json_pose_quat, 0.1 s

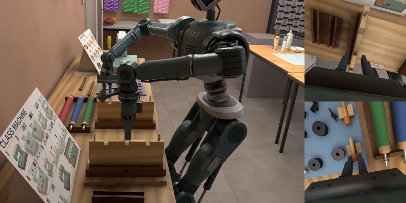R 434 -335 43, 5 27 -96, 99 -17 0, 15. L 451 367 178, -1 1 -100, -17 -99 -1, 36. Base. Camera 625 1256 651, -25 -89 -37, -97 25 5
{"right": {"position": [0.434, -0.335, 0.043], "rotation": [0.089, -0.758, -0.637, -0.105], "gripper": 0.015}, "left": {"position": [0.451, 0.367, 0.178], "rotation": [0.003, -0.997, 0.083, 0.003], "gripper": 0.036}, "base": [0.000, 0.000, 0.000]}

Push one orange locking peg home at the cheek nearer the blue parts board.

{"right": {"position": [0.426, -0.303, 0.068], "rotation": [0.090, -0.758, -0.637, -0.105], "gripper": 0.001}}
